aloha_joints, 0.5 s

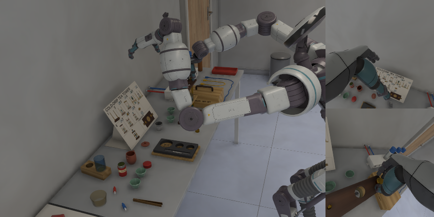R joints 140 13 -112 85 74 -78 98, 855 52 275, -1 0 -100, 91 -42 -1, 31, tips 21 36 152, 33 89 155, 9 86 154. L joints 99 52 -11 101 41 -109 77, 755 505 603, 54 -33 -77, -53 -85 0, 119, tips 21 14 152, 30 -130 154, 6 -130 154. Torso joints 405. Base. Camera -613 1603 1189, 67 -58 -47, -68 -72 -8
[1.724, 0.908, -0.200, 1.767, 0.722, -1.911, 1.351, 1.00, 0.021, 0.014, 0.152, 0.030, -0.130, 0.154, 0.006, -0.130, 0.154, 2.441, 0.235, -1.963, 1.480, 1.295, -1.365, 1.712, 0.26, 0.021, 0.036, 0.152, 0.033, 0.089, 0.155, 0.009, 0.086, 0.154, 0.405, 0.000, 0.000, 0.000]

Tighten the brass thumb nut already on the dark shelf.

[1.724, 0.908, -0.200, 1.767, 0.723, -1.911, 1.351, 1.00, 0.021, 0.013, 0.152, 0.030, -0.130, 0.154, 0.006, -0.130, 0.154, 2.439, 0.235, -1.962, 1.481, 1.295, -1.362, 1.708, 0.26, 0.022, 0.034, 0.152, 0.033, 0.082, 0.154, 0.009, 0.087, 0.154, 0.405, 0.000, 0.000, 0.001]
